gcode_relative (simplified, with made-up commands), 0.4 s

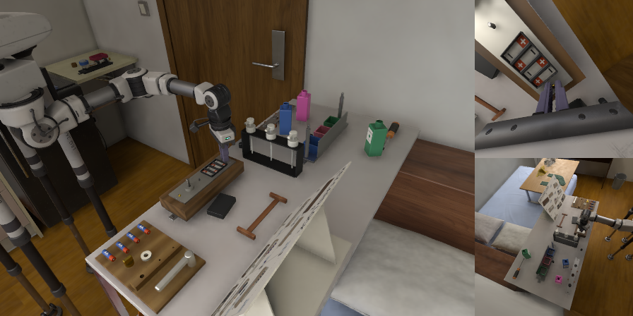R 739 252 62, 0 0 -100, -72 70 0, 7. Base. Camera 1139 -515 679, -34 73 -59, 93 37 -7

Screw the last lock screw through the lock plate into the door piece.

G91 G1 X0.6 Y0.6 Z0.0 A-0.1 B0.1 C-38.0 S0.3
